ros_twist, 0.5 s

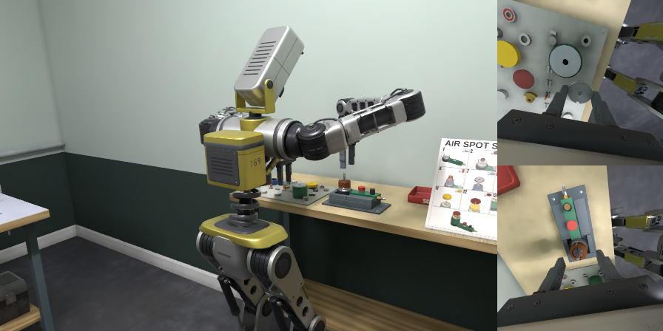R 380 -138 155, -1 0 -100, -100 -6 1, 58. L 308 102 71, 0 0 -100, -100 -6 0, 44. Base. Camera -975 -908 536, 71 67 -23, 67 -74 -6

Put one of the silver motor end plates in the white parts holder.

right_twist: {linear: {x: 0.012, y: 0.023, z: -0.091}, angular: {x: 0.00, y: 0.00, z: 0.00}}
right_gripper: {position: 0.058}
left_twist: {linear: {x: -0.001, y: 0.004, z: -0.105}, angular: {x: 0.00, y: 0.00, z: 0.00}}
left_gripper: {position: 0.035}
cmd_vel: {linear: {x: 0.000, y: 0.000}, angular: {z: 0.000}}
